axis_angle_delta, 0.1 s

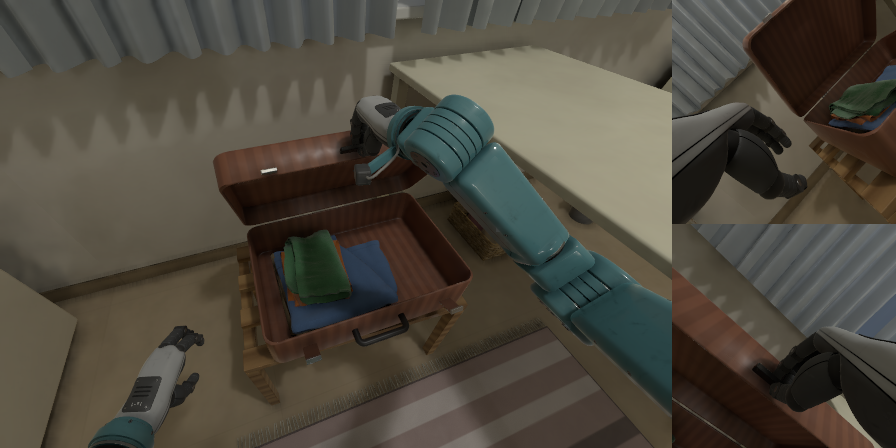R 702 -171 819, 51 4 -86, 86 6 51, 3, tips 15 39 123, 21 57 125, 4 58 124. L 491 178 582, 49 -10 -87, -85 17 -50, 42, tips 15 -18 124, 21 -75 126, 4 -75 126. Base. Head -14 47. Camera 280 -19 1090, 66 -16 -73, -24 -97 0

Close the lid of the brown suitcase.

right position: -2.2 -0.1 -1.5; rotation: 0.16 -0.99 0.00 3.8; gripper: 0.0; thumb: 0.2 1.5 -0.6; index: -0.1 -1.2 -0.5; middle: 0.0 -0.4 -0.2
left position: 0.0 0.0 0.0; gripper: 4.2; thumb: 0.0 0.0 0.0; middle: 0.0 -0.1 0.0
head: 0.0 0.1
